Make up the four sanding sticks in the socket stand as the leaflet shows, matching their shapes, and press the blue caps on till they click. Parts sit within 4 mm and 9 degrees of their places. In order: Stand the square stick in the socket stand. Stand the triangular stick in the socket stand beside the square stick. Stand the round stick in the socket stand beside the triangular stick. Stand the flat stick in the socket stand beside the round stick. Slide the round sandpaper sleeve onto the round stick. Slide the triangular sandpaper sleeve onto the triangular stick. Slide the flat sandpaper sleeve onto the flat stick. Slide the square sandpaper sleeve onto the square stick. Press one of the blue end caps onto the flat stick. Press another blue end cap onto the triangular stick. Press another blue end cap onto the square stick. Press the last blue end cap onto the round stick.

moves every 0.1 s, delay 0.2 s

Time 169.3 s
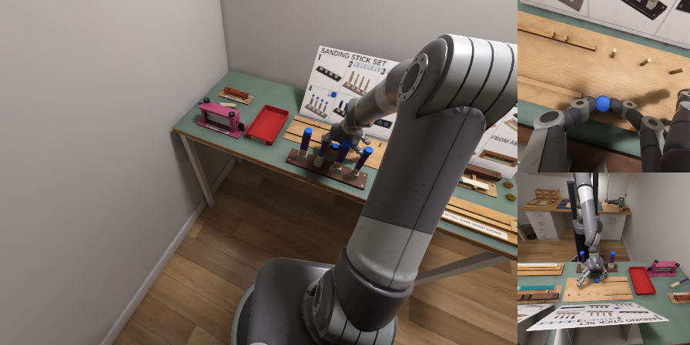C555 R585674407508593537597501478020t500476675i530620661m500519677r470620661e564542311

R501495499i500492506r500492506
R501487499i500492505r500492505
R498475499500498500500t500523491i500492505m500466484r500492505
R495466497500497500500t500517494i500492505m500474489r500492505
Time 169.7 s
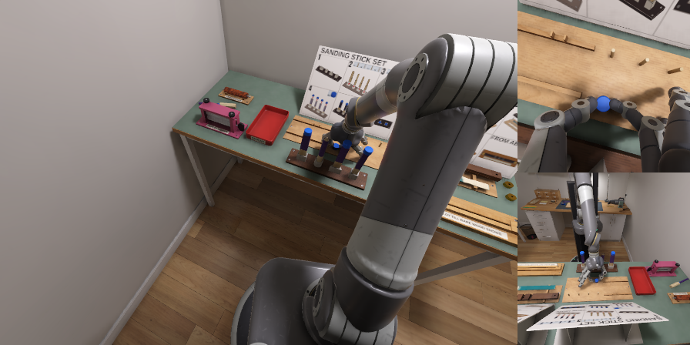C555 R586672406508593537597501477019t500477675i530611668m500520677r470611668e563542311

R490460493500495500500t500512496i500492505m500482493r500492505
R483457488499493500500t500513496i500492504m500479492r500494503e495482469
R479457485499492500500i500496502r500498501
R477458485500491500500t500517494i500498501m500475489
